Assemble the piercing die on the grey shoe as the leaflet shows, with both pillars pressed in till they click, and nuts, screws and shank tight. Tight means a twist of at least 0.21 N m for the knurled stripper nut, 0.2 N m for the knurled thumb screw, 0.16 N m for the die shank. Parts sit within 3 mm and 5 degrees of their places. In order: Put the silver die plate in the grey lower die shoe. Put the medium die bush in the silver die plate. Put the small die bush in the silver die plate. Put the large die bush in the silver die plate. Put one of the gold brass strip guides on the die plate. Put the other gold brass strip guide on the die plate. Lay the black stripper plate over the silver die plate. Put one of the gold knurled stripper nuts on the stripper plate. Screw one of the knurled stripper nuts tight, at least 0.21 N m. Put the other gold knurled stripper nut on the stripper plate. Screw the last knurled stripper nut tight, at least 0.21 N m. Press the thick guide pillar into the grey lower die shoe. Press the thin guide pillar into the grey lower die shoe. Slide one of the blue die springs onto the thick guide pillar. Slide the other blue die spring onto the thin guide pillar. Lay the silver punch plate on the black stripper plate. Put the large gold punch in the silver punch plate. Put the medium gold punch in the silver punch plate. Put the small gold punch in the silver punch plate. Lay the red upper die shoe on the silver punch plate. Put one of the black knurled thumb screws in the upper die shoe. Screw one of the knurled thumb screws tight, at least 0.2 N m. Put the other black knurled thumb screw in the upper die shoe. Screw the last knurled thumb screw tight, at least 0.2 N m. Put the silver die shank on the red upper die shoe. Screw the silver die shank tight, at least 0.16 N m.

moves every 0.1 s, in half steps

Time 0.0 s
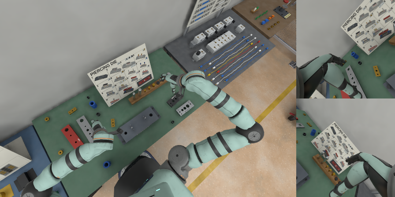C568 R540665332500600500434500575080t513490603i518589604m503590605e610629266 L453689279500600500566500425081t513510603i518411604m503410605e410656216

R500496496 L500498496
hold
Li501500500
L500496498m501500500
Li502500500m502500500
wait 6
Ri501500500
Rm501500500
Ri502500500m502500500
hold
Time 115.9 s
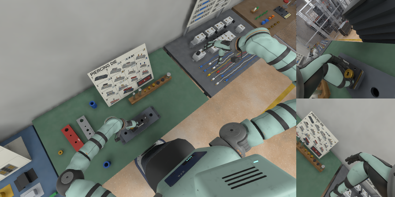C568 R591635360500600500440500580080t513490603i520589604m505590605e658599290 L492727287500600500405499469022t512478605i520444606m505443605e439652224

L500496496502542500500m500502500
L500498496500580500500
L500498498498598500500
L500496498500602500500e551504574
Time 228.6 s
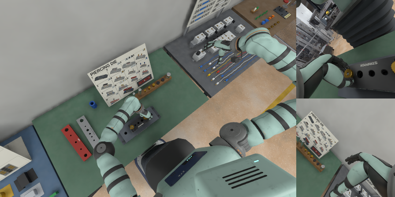C568 R591635360500600500440500580080t513490603i520589604m505590605e658599290 L514728303500600501408500539022t513478604i520443605m505443605e464664249

L498496496500596500500t501494499
L498498496500596502500e594484551
L498498496500596504500
L498496496500596504500
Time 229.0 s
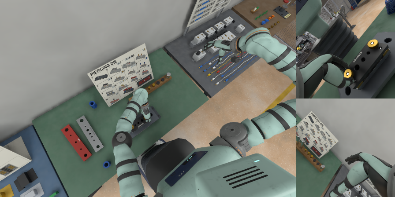C568 R591635360500600500440500580080t513490603i520589604m505590605e658598290 L514728303501600500458500591022t513478605i520443605m505443605e483662259

L498496496500596502500t501496499m500502499
L498496496500596502500t501495499m500502500
L498496496502596502500
L498498496502594502500t500495499i500503500
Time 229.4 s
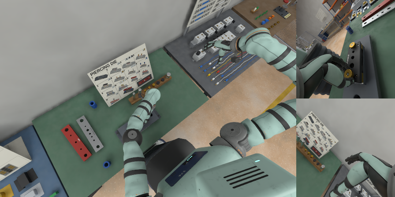C568 R591635360500600500440500580080t513490603i520589604m505590605e658598290 L514728303501600501530499595022t513478605i520444605m505443605e494661262

L498498498500594502500e502490502
L498496498500594502500t500496499i500502499m500502499
L500498496500594500500t500499500i500500499m500501500e474500496
L500498496500582500500t499500500i500498500m500499500e472496496
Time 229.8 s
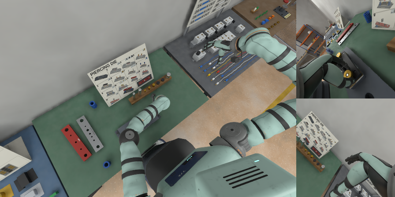C568 R591635360500600500440500580080t513490603i520589604m505590605e658598290 L514728303500600500585500552023t514479605i520444605m505443605e491661262

L500496494500514500500t499501500i500497500m500498500
L500496494500442500500t499502500m500497500
L502498496500410500500t499502500i500497500m500497500
L500498498500402500500t499503499i500496500m500496500
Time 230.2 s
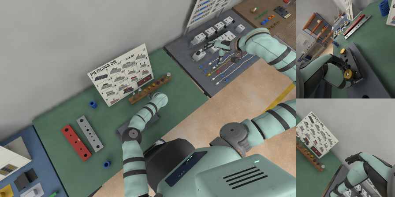C568 R591635360500600500440500580080t513490603i520589604m505590605e658598290 L514728303499600500557500582029t514482605i520441605m505440605e494658263

L498496498502402500500t499503500
L498496498502404498500t499502500
L498496496500406498500
L500498494500406498500t500499500i500499500
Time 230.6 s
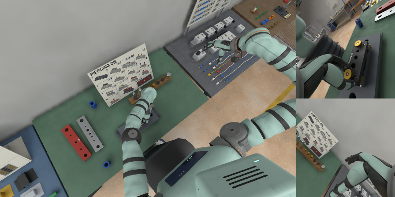C568 R591635360500600500440500580080t513490603i520589604m505590605e658598290 L514728303500600500488500599034t513484605i520438605m505438605e493659263

L500498496502404500500t500499500e438518479
L498498496500404500500
L498496496500404498500
L500496496502404498500
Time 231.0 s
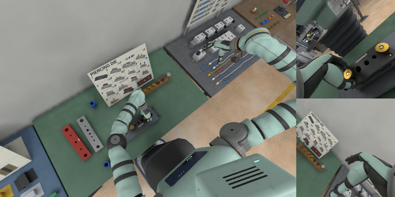C568 R591635360500600500440500580080t513490603i520589604m505590605e658598290 L514728303499600500424499565033t513483605i520438605m505438605e477662257

L498498496502406498500
L498498496502406498500t500496500i500502500m500503500
L500496496502404498500t500494500i500504500m500505500
L500496496502410498500m500505500
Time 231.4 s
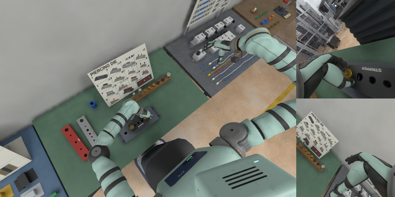C568 R591635360500600500440500580080t513490603i520589604m505590605e658598290 L514728303499600499400499498027t513480605i520440605m505441606e460663246

L500496496502446498500t500495500i500504501m500506500
Lt500495500i500504501m500501500
L500498496502498498500t500498499i499500500m500502499
Lt500494498i499502499m500504498
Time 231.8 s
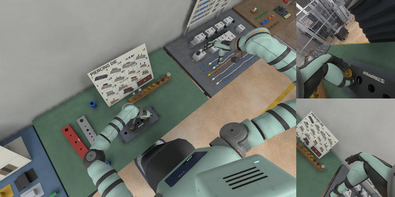C568 R591635360500600500440500580080t513490603i520589604m505590605e658598290 L514728303500600500402500482024t513478605i520442606m505442606e455663242

Lt500496499i499500499m500503499
L500498496502508500500t501495499i500502499m500504499
L500498496500540502500
L500496498500576502500e554502546
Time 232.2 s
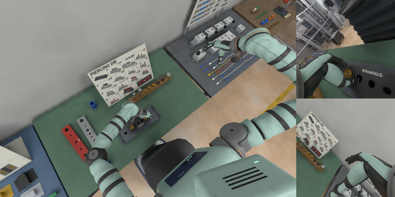C568 R591635360500600500440500580080t513490603i520589604m505590605e658598290 L514728303499600500400499503023t513477605i520442605m505442606e457663243

L500496498500594500500
L500498498500596500500t500494499i500503500
L500496498500596500500m500504499
L500496496500596502500
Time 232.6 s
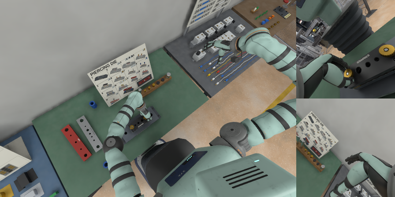C568 R591635360500600500440500580080t513490603i520589604m505590605e658598290 L514728303501600500428501569023t514477605i520442605m505443606e474663255

L500498496500596504500
L500496496502596504500t499493498
L500496496502596502500
L498498496500596502500e560490517
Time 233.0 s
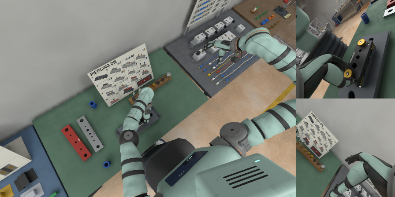C568 R591635360500600500440500580080t513490603i520589604m505590605e658598290 L514728303501600500493500600023t513478605i520443605m505443606e491662261

L498498496500596504500
L498496496502596504500
L498496496502596502500e496492502
L498496496500596502500t499495499m500502499
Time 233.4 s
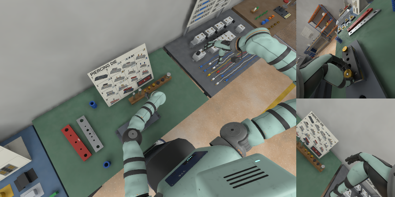C568 R591635360500600500440500580080t513490603i520589604m505590605e658598290 L514728303500600500562500579022t513478604i520443605m505443606e494660262

L498496496500596502500t500498500i500501500m500501500e476498496
L498498496500582500500t500501500i500499500m500499500e470498496
L498496496502514500500i500498500m500498500
L498498496502442500500t499501500i500497500m500497500
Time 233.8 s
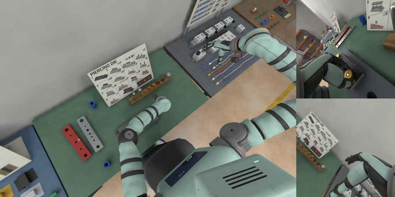C568 R591635360500600500440500580080t513490603i520589604m505590605e658599290 L514728303500600501583500556026t513481605i520442605m505442605e490659262

L500498498500410500500t499501500i500496500m500497500
L500496498500404500500t500503500i500496500m500496500
L500496498502404500500
L500496496502404500500
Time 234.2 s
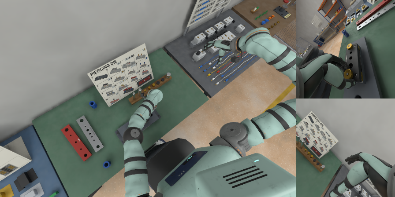C568 R591635360500600500440500580080t513490603i520589604m505590605e658599290 L514728303499600501524499597033t513483605i520438605m505438606e495658263

L498496496500404498500t500501500
L498498496500404498500
L500498496500404498500e442518480
L500498496502404498500
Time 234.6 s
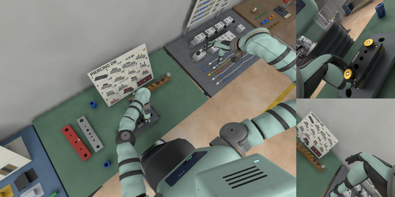C568 R591635360500600500440500580080t513490603i520589604m505590605e658599290 L514728303500600500452500588034t513484605i520438605m505438606e487660261

L498498496502404500500
L498496496500406498500
L498496496502406498500
L498498496502404498500t500496500i500503500m500503500
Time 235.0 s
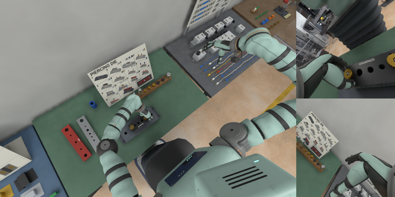C568 R591635360500600500440500580080t513490603i520589604m505590605e658598290 L514728303499600500406499534034t513484605i520438605m505438606e468662252

L500498494502404498500t500493500i500505500m500505500
L500496496502412498500i500505500m500506500
L500496496502446496500t500494500i500505500m500506500
L500496496502482498500t500495500i500501500m500500499
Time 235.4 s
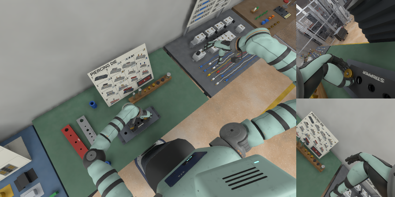C568 R591635360500600500440500580080t513490603i520589604m505590605e658598290 L514728303500600500402500483023t512478605i521442606m505442606e455662242

Lt500498499i499502499m500502499
Lt501494498i499504499m500504498
L500498496502506498500t501492498i499505499m500505499
L500498496500538500500t502490497i499506499m500506498
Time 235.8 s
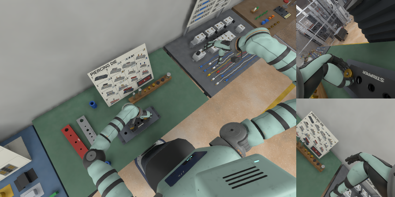C568 R591635360500600500440500580080t513490603i520589604m505590605e658599290 L514728303500600500401500488022t512477605i520443605m505443605e455663242

L500496498500572502500
L500496498500586500500
L500496498500590500500t500491498
L500496496500590502500
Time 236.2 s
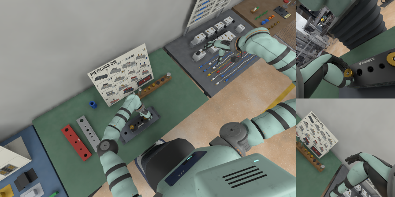C568 R591635360500600500440500580080t513490603i520589604m505590605e658598290 L514728303501600500414500551021t515477604i520443606m505444605e468664251

L500496494500590502500e586484549
L498496496500590502500
L498496496502590502500t497490497m501504499
L498496496502590502500
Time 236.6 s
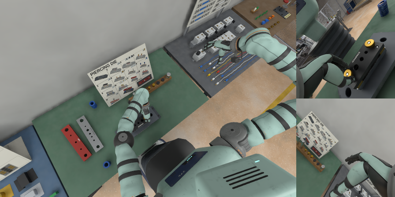C568 R591635360500600500440500580080t513490603i520589604m505590605e658598290 L514728303501600501465500594020t517477604i520444605m505443605e485662260

L500496498500584504500
L502496498500554504500t493491497i500503499
hold
Lt491492498m500506498
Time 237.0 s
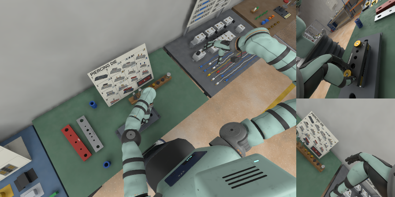C568 R591635360500600500440500580080t513490603i520589604m505590605e658598290 L513728303500600500497500600020t516476604i520445605m506443606e493662262

hold
L500496496500500500500
hold
hold
hold
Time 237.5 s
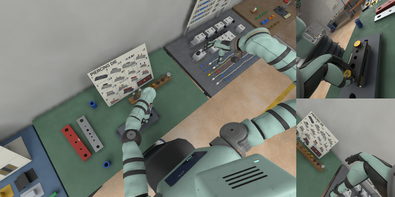C568 R591635360500600500440500580080t513490603i520589604m505590605e658598290 L513728303501600499497501600021t514477605i520445605m506443606e494662262

Lt495492498i500502500m500505499
Lt498497499i500501500m500502499
Lt500501500i500499500m500499500
hold
Lt500502500i500498500m500498500
Lt499502500i500497500m500498500
Lt499505500i500495500m500496500
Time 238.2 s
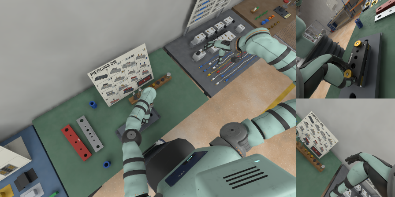C568 R591635360500600500440500580080t513490603i520589604m505590605e658598290 L514728303500600500497500600026t515480605i520442605m506440606e494662262

Lt499504500
Lt499503500
Lt499501500
Lt499501500
L504498496502486502500
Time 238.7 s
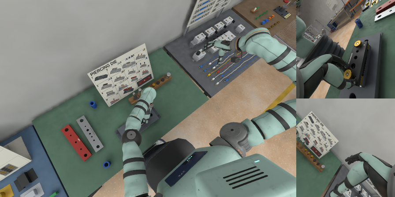C568 R591635360500600500440500580080t513490603i520589604m505590605e658598290 L514728303500600500496500600033t514483605i520438605m506437606e494662262

L508498494502468502500
L504496494502442500500t499500500
L500496496502416500500
L498498496500402498500
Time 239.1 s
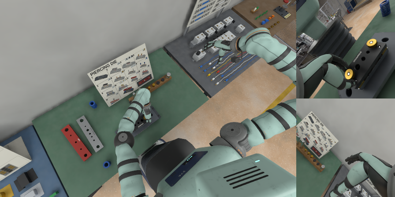C568 R591635360500600500440500580080t513490603i520589604m505590605e658598290 L515728303498600501448498585033t513484605i520438605m506437606e485662260

L498498496500398498500e412510461
L498496496502398498500
L500496496502398498500
L500498496502400496500e421506441
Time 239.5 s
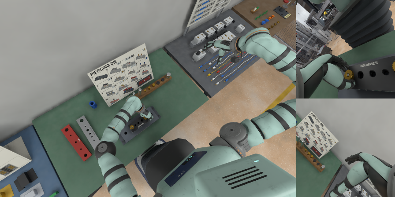C568 R591635360500600500440500580080t513490603i520589604m505590605e658598290 L515728303498600500403498525033t513483605i520438605m506437606e466665249

L500498496502402496500
L500496496502432496500
hold
L500498498500496498500
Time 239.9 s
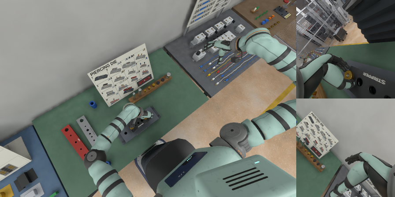C568 R591635360500600500440500580080t513490603i520589604m505590605e658598290 L515728303499600501401500486033t513483605i520438605m506437606e456664242

Lt500498500i500501500m500503500
Lt500494500i500505500m500506500
hold
Lt500500499i500505500m500506500
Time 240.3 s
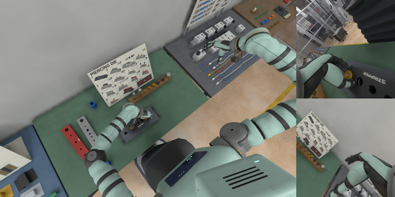C568 R591635360500600500440500580080t513490603i520589604m505590605e658598290 L515728303500600501401500486026t513481605i520443605m506443606e456664241

Lt500501499i500505500m500506499
Li500505500m500506499
Li500505500m500501499
Li500505500
